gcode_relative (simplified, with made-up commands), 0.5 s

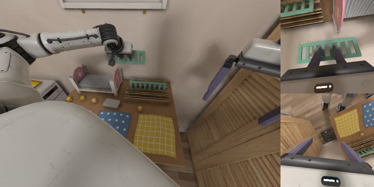R 431 -61 253, 0 1 -100, 0 100 1, 128. L 541 490 212, 65 40 -64, -53 85 0, 46. Base. Head 38 45. Camera 134 50 476, 55 43 -71, 62 -79 0

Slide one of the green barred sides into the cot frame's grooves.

T2 G91 G1 X-29.5 Y60.9 Z-1.3 A0.0 B0.0 C0.0 S36.5
